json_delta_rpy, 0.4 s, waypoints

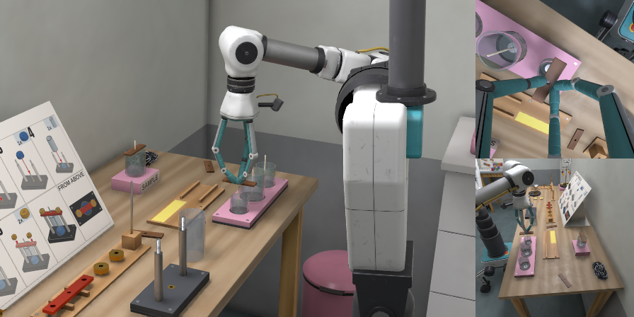R 347 -393 99, 0 1 -100, 14 99 1, 7, tips 0 -20 198, 4 2 199, -4 2 199. Base. Camera -4 1144 755, 21 -91 -36, -97 -23 3

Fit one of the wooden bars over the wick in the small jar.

{"arm": {"position": {"x": 0.1, "y": 0.4, "z": -3.6}, "rotation": {"roll": -1.1, "pitch": 0.1, "yaw": 0.0}, "grip": 0.05, "thumb": {"thumb_x": 0.0, "thumb_y": 9.0, "thumb_z": -2.3}, "index": {"index_x": -13.7, "index_y": -7.8, "index_z": -6.0}, "middle": {"middle_x": 12.9, "middle_y": -6.8, "middle_z": -5.9}}, "base": {"forward": 0.1, "left": -0.3, "turn_left": 0.0}}
